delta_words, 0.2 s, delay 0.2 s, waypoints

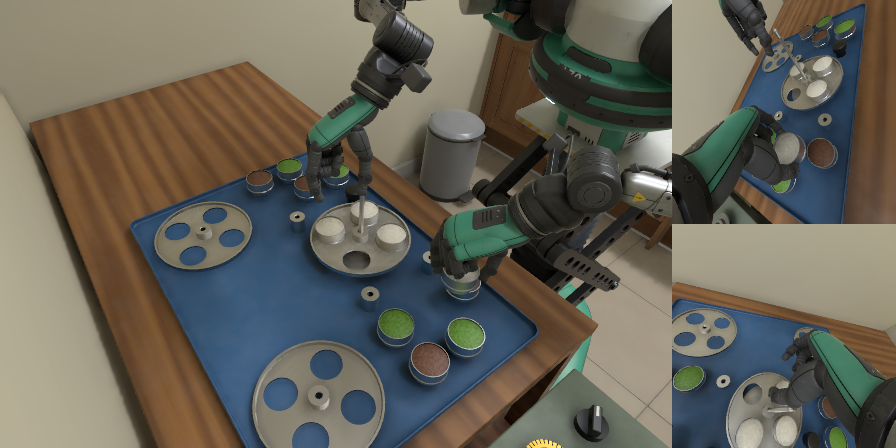R 2 421 510, 7 97 -24, -98 2 -22, 31, tips 15 14 125, 15 78 126, 6 43 74, -10 40 65, -22 39 59. L 175 490 414, 1 100 1, 97 -1 -23, 31, tips 15 -15 124, 15 -77 125, 6 -45 63, -10 -42 56, -22 -42 51. Camera 1410, -1 69 72, 100 1 0

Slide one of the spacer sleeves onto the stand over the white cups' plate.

R left 39 down 32 away 15 tipnear 6 ccw 9 tipright 2 close 3t500502500i500498500m500500499r500500500l500501499 L left 50 up 1 away 27 tipaway 0 close 15t501482497i502519496m500500500r500500499l501500501
